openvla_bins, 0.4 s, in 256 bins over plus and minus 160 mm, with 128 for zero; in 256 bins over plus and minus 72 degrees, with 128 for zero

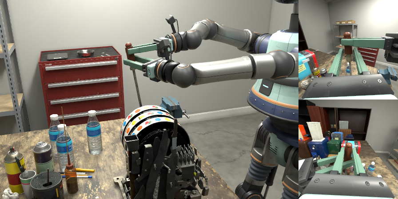R -64 -163 1027, -94 21 -26, -31 -27 91, 23. L -58 -132 1033, -69 -28 67, 72 -35 59, 34. Camera 1540, -2 -94 -35

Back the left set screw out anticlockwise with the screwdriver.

128 128 128 130 138 132 0 128 126 127 128 128 128 109
